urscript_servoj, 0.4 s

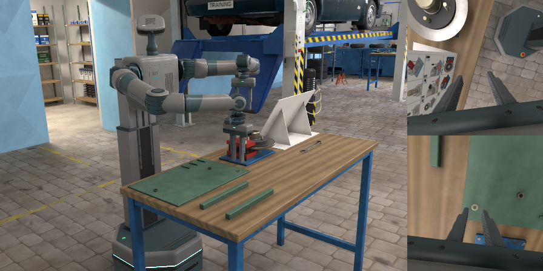R joints 80 20 -85 70 -99 89 -40, 725 -118 58, 0 0 -100, -100 0 0, 33. L joints 84 64 -73 132 96 -100 2, 443 317 190, 0 0 -100, -92 -40 0, 60. Torso joints 741. Base. Camera 1704 -1426 621, -65 72 -27, 75 66 -3
servoj([1.4043, 0.3477, -1.4797, 1.2178, -1.7272, 1.5450, -0.7032]) # right
rq_move(190) # right
servoj([1.4714, 1.1193, -1.2742, 2.3118, 1.6708, -1.7518, 0.0312]) # left
rq_move(135) # left
set_torso([0.741])
set_base([0.000, 0.000, 0.0000])

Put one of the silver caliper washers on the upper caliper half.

servoj([1.3656, 0.3360, -1.4989, 1.1933, -1.7591, 1.5016, -0.7023]) # right
